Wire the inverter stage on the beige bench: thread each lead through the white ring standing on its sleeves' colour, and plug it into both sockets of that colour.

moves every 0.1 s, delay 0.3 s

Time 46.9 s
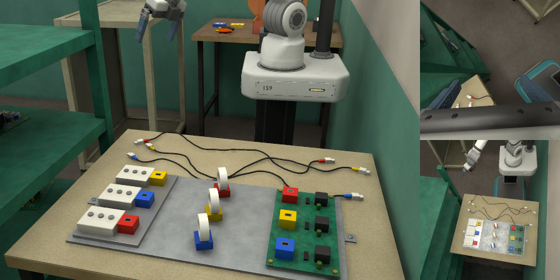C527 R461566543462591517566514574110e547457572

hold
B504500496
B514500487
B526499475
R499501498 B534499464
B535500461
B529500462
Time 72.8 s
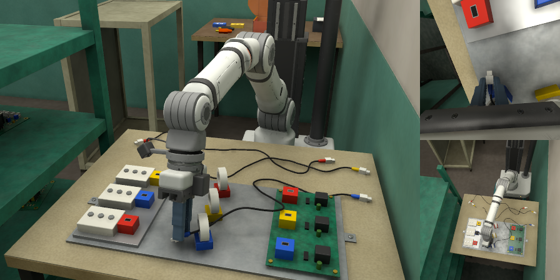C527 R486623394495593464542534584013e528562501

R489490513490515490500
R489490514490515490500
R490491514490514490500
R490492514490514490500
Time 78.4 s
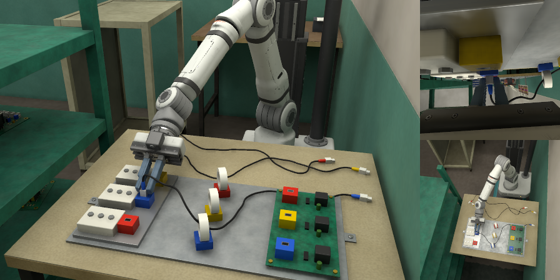C527 R466618423477548416597502474017e532541534

hold
R502492508501499502500
R504484517503497504497
R505480521507494506500
R504485519512492508500
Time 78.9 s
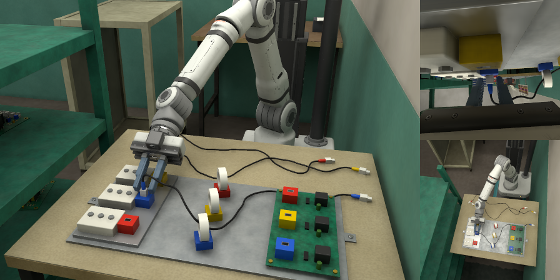C527 R466617423477548416597502474023e532541534

R503487517514491509500
R503488517515490510500
R503489517515490510500
R503490518516490510500
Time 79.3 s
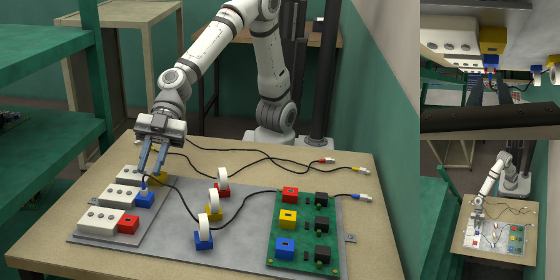C527 R468610431479556420598514484023e537538540

R503490518516490510500
R503492518516490510500
R503493518515491510500
R504494519515491510500
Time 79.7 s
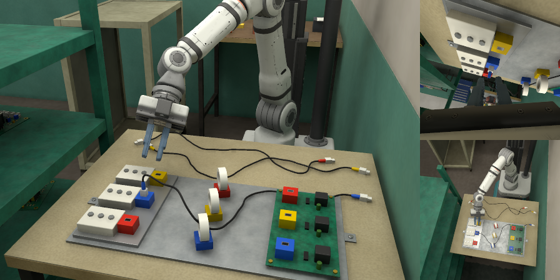C527 R469605438481569430596529503020e540536544

R505495519515490510500
R504498519515490509500
R504499519515490509500
R505500520515490510500
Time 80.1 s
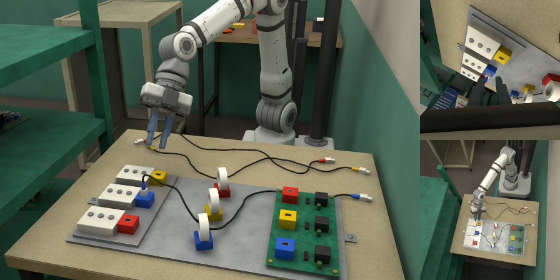C527 R471602447478581446588541526020e544535548

R506501520515490510500
R506502519515490510500
R506503518515490510500
R506505519515491510500
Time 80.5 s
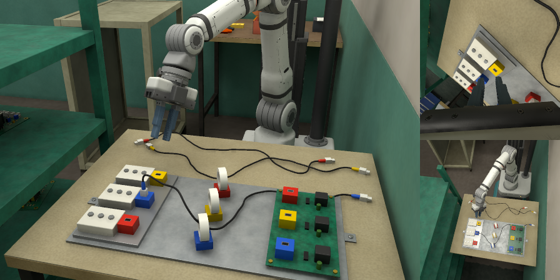C527 R473602454474587458578544545020e546535549

R506507519515491509500
R506507518515490509500
R506507518515490510500
R506508517515490510500
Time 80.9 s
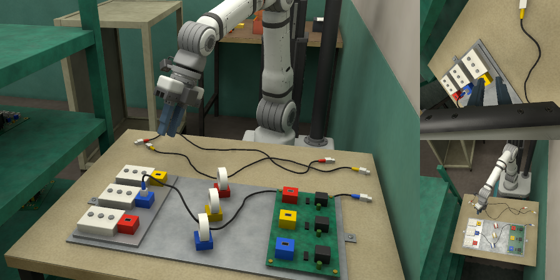C527 R475604462466590473564543564020e549534551

R506509517515491510500
R505510516515491509500
R505510516515490509500
R505512516515490510500
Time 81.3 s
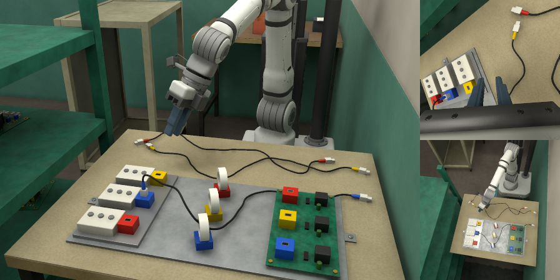C527 R478607469456589487548535581020e552533554

R505513515515490510500
R504513514515491510500
R503515513514491509500
R503516513514491509500
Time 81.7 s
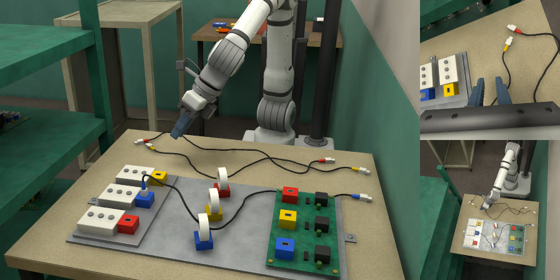C527 R480612476445584499531522592020e554533555

R501517511512493507500
R500516508508495505500
R499511505504497503500
hold
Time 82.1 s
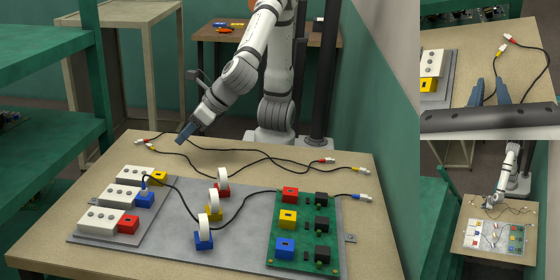C527 R481618481434575507517506598020e554533554

hold
hold
R492501502500501500500
R485503503500502500500
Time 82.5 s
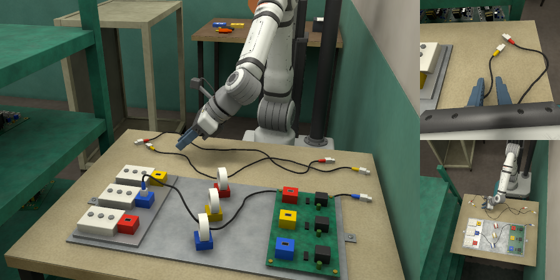C527 R481622483431572508513501599020e554533553

R480506504500503500500
R482508504500503500500
R487510504
R494510502500501500500
R497509501
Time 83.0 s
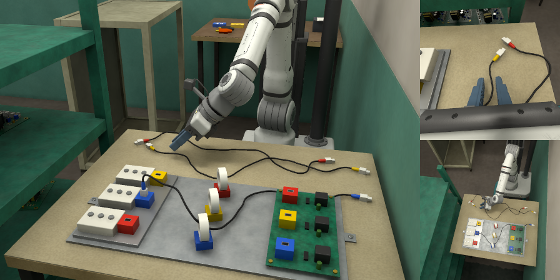C527 R476623484431572510515501599020e552534551

R498508500
hold
hold
R500502500500500499480
